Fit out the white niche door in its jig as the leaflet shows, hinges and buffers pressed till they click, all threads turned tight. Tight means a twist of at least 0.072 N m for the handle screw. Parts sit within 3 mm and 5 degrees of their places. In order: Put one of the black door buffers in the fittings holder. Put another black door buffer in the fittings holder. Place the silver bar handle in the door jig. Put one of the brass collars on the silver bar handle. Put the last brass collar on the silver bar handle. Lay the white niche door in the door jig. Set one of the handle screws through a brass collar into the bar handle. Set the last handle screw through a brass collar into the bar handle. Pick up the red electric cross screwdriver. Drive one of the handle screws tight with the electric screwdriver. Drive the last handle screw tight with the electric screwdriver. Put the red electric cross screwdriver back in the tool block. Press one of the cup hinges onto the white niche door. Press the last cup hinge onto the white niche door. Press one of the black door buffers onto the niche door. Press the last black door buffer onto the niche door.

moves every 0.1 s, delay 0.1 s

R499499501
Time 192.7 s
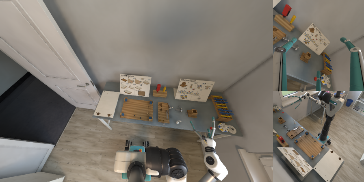C555 R641702302532525591592469476175t500404700i583548700m417548700e565729179

B500503500
B501512500
B502523500
B503535500
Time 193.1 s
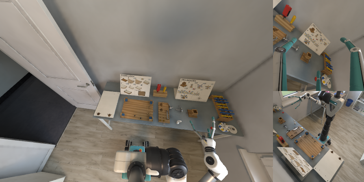C555 R639703302532525591592470476175t500404700i583548700m417548700e561729179

B504546500
B505554500
B506559500
B506563500
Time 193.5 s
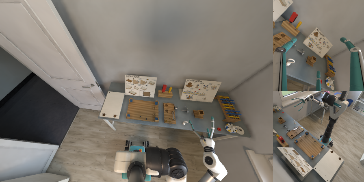C555 R638702302532525591592469476175t500404700i583548700m417548700e561729178

B506565500
B506564500
B506562500
B505558500
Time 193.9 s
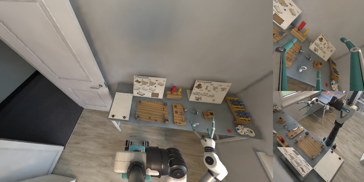C555 R641702302532525591592469476175t500404700i583548700m417548700e565729178

B504552500
B504544500
B503535501
B502524501
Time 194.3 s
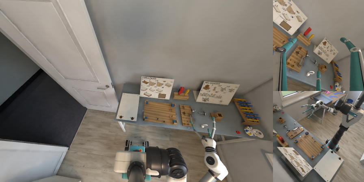C555 R643702301532525591592469476175t500404700i583548700m417548700e569730179

B501512500
hold
hold
hold
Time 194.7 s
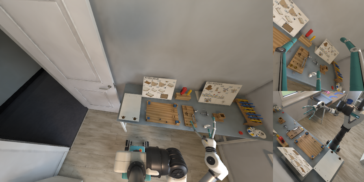C555 R643702301532525591592469476175t500404700i583548700m417548700e568730179

hold
hold
hold
hold
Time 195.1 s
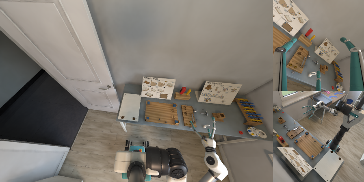C555 R641702302532525591592469476175t500404700i583548700m417548700e565729179

hold
hold
hold
hold
R498499502
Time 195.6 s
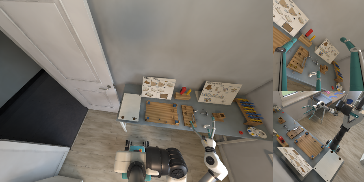C555 R641702302532525591592469476175t500404700i583548700m417548700e565729179

R496499505501499502500
R493498509503498503500
R490498514505497506500e505503506
R487498519507496508500e506504507
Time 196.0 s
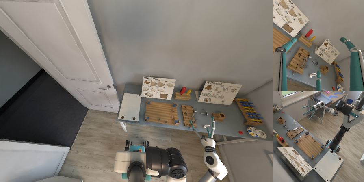C555 R640702303531524592593471476175t500404700i583548700m417548700e566730179

R484497524508495510500e507504508
R481496528510494512500e508506511
R478495532511493515500e509507514
R475495535512492517500e509509516
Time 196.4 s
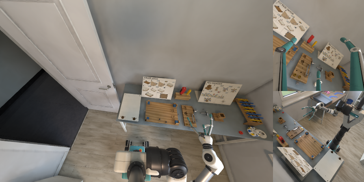C555 R634701311523518596597485480175t500404700i583548700m417548700e568732183

R471494537513491520500e510510518
R468492540514490522500e511510519
R465492542514489525500e512510521
R463492543514488528500e512510523
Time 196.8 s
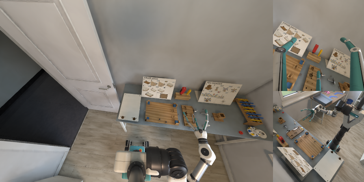C555 R626698322511508599599507488175t500404700i583548700m417548700e570734187

R461492544513487530500e512511526
R459492545512486532500e513511528
R458493546510486534500e513511529
R455495546509485537500e513510530
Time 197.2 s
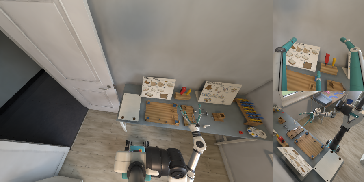C555 R611695338495492600589544508175t500404700i583548700m417548700e575738196

R453499547506484539500e513509531
R451502547504483540500e513508532
R448506547501483541500e513507533
R445512547497483541500e513506532
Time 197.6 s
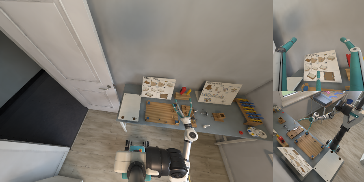C555 R595694354483479596558577527175t500404700i583548700m417548700e580741207

R441519546493482542500e513505532
R437525545489482541500e514504533
R433533543485482541500e515502532
R428542540482483539500e516500532
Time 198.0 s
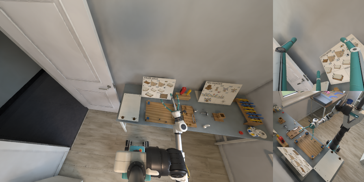C555 R575700369475476594509596527175t500404700i583548700m417548700e584743218

R425550535478483537500e517498531
R425556532473486536500
R435553529470492534500
R454544527469500529500e524490536
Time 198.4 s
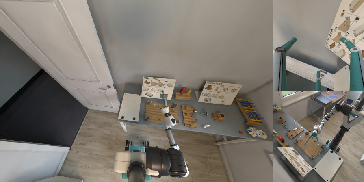C555 R550717382466486593463593500175t500404700i583548700m417548700e588743228

R474532523470506524500
R487523518471510521500
R492517512471512521500
R490514506470513523500e520486537
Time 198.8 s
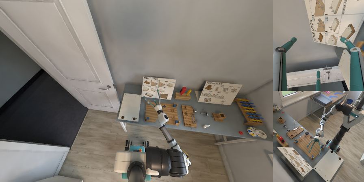C555 R542730390473509596436573476175t500404700i583548700m417548700e595740240

R485512499468513524500e519485540
R480513490467512525500e517484541
R476514481466512523500e515484540
R473516471465510519500e515481540
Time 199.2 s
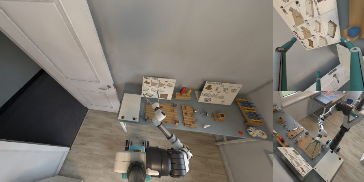C555 R537736389480536591415540466175t500404700i583548700m417548700e599736253

R474516463465508512500e519475542
R480514461469502503500e526466542
R492509466476496493500e533458539
R506504475483491487500e538450533
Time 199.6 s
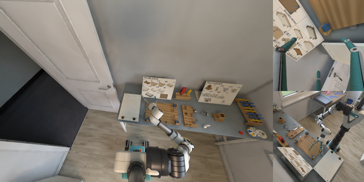C555 R530743379480561576408516464175t500404700i583548700m417548700e603730263

R517500484489489483500e540446526
R525499488492488482500e539444518
R531499489492489483500e536445512
R535499489492491484500e534447506
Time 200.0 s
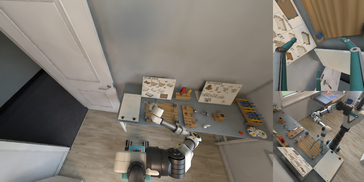C555 R534745371485576564416524451175t500404700i583548700m417548700e615714273

R538498488492493485500e530450501
R539498487492495486500e527453497
R540498487492496488500e524456493
R539497486493497489500e522460490
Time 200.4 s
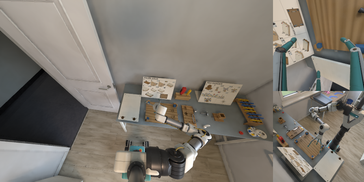C555 R549746366495584555427534441175t500404700i583548700m417548700e627694274

R537497486493498491500e519463489
R534497485493500492500e517468488
R531497486494500493500e514472487
R528497487494500494500e512476487
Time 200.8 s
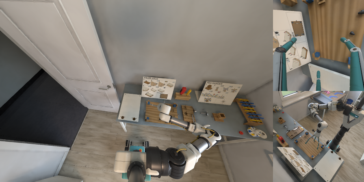C555 R562745361503588548432537436175t500404700i583548700m417548700e632683271

R524497488495501495500e510479488
R520497489496501496500e508482489
R516497491497501497500e507484490
R512497493497500497500
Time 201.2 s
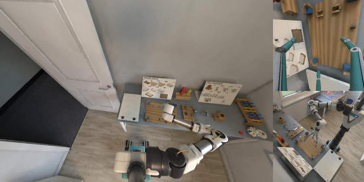C555 R571745357508590543434537435175t500404700i583548700m417548700e635677268

R508498494
R504498496
hold
hold
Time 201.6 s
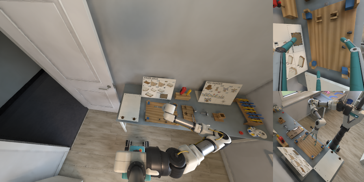C555 R574745356510591541435537434175t500404700i583548700m417548700e636675267

hold
hold
R499499499
R498499499
R497498498
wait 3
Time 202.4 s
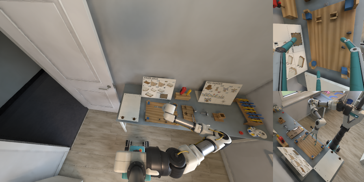C555 R573745355510591541435537434175t500404700i583548700m417548700e635675267

R497503496497501501500t500502500i498499500m502499500
R495508492495501501500t500508500i493496500m507496500
R492513488492500502500t500512500i490494500m510494500
R491516486490500502500t500511500i490494500m510494500
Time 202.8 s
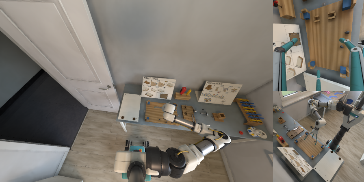C555 R572747353509593537434533433162t500412700i576544700m424544700e635676268

R490517484488500503500t500511500i490495500m510495500
R490518484488500503500t500511500i490495500m510495500
R490518484488500503500t500511500i491495500m509495500
R490518484488500503500t500511500i491494500m509494500
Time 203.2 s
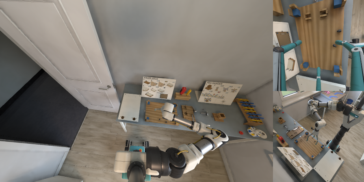C555 R569754348505597524433521429133t500427700i563537700m437537700e634678271

R490519484488500502500t500511500i491494500m509494500
R490519484487500502500t500511500i490494500m510494500
R490519484487500502500t500511500i490495500m510495500
R491518484488500503500t500511500i490494500m510494500
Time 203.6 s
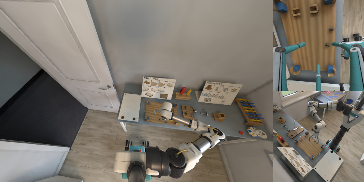C555 R566761342503600510432509427104t500442700i551529700m449529700e632680274

R492517487491500502500t500511500i490494500m510494500
R494515490494500502500t500512500i490494500m510494500
R496513494496500501500t500512500i490494500m510494500
R498510497t500512500i490494500m510494500
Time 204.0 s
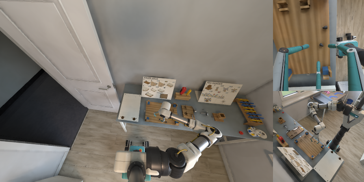C555 R564766337500600501432501426073t500458700i538522700m462522700e630682276

R498506499t500512500i489494500m511494500
Rt500513500i489494500m511494500
R498500499t500513500i489494500m511494500
Rt500506500i489494500m511494500
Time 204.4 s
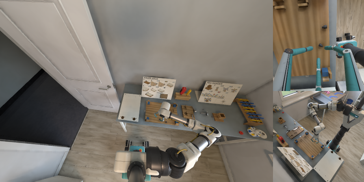C555 R564768337500600500432500426041t500475700i524514700m476514700e630683276

Rt500506500i495497500m505497500
Rt500502499i499499499m501499499
R502502498500501500500t500511497i489494496m511494496
R507508497500502500500t500503499i495497499m505497499
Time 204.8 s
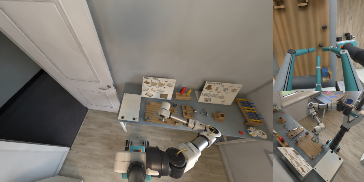C555 R564768337500600500432500427024t500482699i516510698m484509698e630683276

R512516495500503500500t500506499i491495498m509495498
R514522495501503500500t500495502i505503502m495503502
R511523495
R507519497
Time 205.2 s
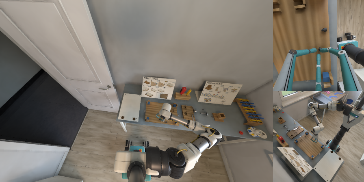C555 R568775336500600500430500429022t500482699i515509699m485509699e631684272

R502512498
hold
hold
hold
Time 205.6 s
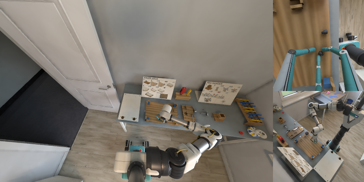C555 R569778336500600500430500429025t500481700i517510699m483510699e631685272

Rt500503500i498499500m502499500
Rt500505500i496498500m504498500
Rt500505500
Rt500505500i496498500m504498500
Rt500505500i496498500m504498500
